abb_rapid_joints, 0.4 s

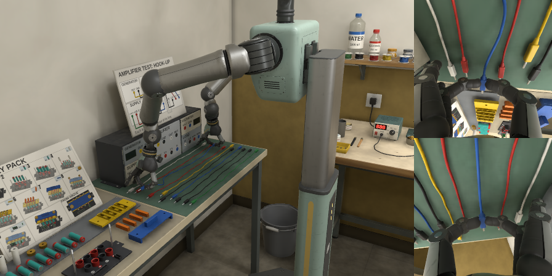R joints 75 30 -121 82 -59 -21 146, 515 -277 24, 8 -25 -97, 100 0 9, 5, tips 0 -13 128, 23 90 139, 0 10 130, -23 87 141. L joints 77 30 -123 77 -55 -16 134, 552 293 32, 11 23 -97, -99 12 -8, 5, tips 0 13 129, 23 -80 144, 0 -11 130, -23 -82 144. Torso joints 931. Base. Camera -407 1434 815, 46 -81 -36, -88 -48 -3
T_ROB_R: MoveAbsJ [74.8,29.9,-120.6,81.8,-59.3,-20.6,145.8], vmax, fine, tool0;
T_ROB_R: g_MoveTo 5.4;
T_ROB_R: Set_thumb [0.0,-12.9,128.1];
T_ROB_R: Set_index [23.0,90.2,139.3];
T_ROB_R: Set_middle [0.0,10.2,130.1];
T_ROB_R: Set_ring [-23.0,87.2,141.1];
T_ROB_L: MoveAbsJ [77.4,29.7,-122.9,77.1,-55.4,-16.1,134.3], vmax, fine, tool0;
T_ROB_L: g_MoveTo 5.4;
T_ROB_L: Set_thumb [0.0,12.6,128.6];
T_ROB_L: Set_index [23.0,-80.4,143.8];
T_ROB_L: Set_middle [0.0,-10.5,129.6];
T_ROB_L: Set_ring [-23.0,-81.9,143.5];
Set_torso [930.9];
Set_base [0.0,0.0,0.0];

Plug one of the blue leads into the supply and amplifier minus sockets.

T_ROB_R: MoveAbsJ [83.7,31.7,-125.7,96.9,-55.1,-23.9,127.0], vmax, fine, tool0;
T_ROB_R: g_MoveTo 0.0;
T_ROB_R: Set_thumb [0.0,-0.9,121.2];
T_ROB_R: Set_index [23.0,87.7,140.8];
T_ROB_R: Set_middle [0.0,-8.8,117.6];
T_ROB_R: Set_ring [-23.0,88.3,141.0];
T_ROB_L: MoveAbsJ [80.4,30.6,-124.7,87.9,-48.3,-21.3,113.4], vmax, fine, tool0;
T_ROB_L: g_MoveTo 0.0;
T_ROB_L: Set_thumb [0.0,-5.2,115.6];
T_ROB_L: Set_index [23.0,-77.9,144.7];
T_ROB_L: Set_middle [0.0,17.5,108.6];
T_ROB_L: Set_ring [-23.0,-78.2,144.7];
Set_base [0.0,-0.1,0.0];
